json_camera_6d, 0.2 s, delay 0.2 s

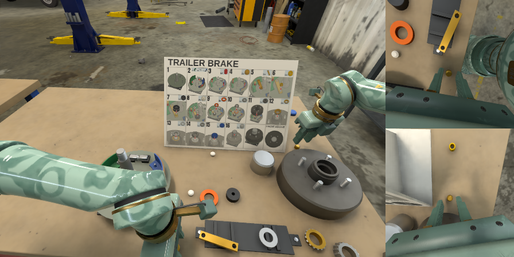R 369 36 604, -3 63 78, 98 -13 14, 31. L -33 250 386, 18 74 65, -9 67 -73, 30. Base. Head -12 42. Camera 1298, 0 -74 -67
{"right": {"position": [0.369, 0.036, 0.604], "rotation": [-0.192, -0.766, 0.614, 0.981, -0.132, 0.142], "gripper": 0.031}, "left": {"position": [-0.033, 0.250, 0.386], "rotation": [0.979, -0.074, -0.190, -0.091, 0.674, -0.733], "gripper": 0.030}, "base": [0.000, 0.000, 0.000], "head": [-0.208, 0.735]}

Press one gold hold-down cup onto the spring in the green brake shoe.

{"right": {"position": [0.368, 0.036, 0.604], "rotation": [-0.192, -0.766, 0.614, 0.981, -0.132, 0.142], "gripper": 0.031}, "left": {"position": [-0.032, 0.263, 0.398], "rotation": [0.979, -0.075, -0.190, -0.091, 0.674, -0.733], "gripper": 0.030}, "base": [0.000, 0.000, 0.000], "head": [-0.207, 0.735]}
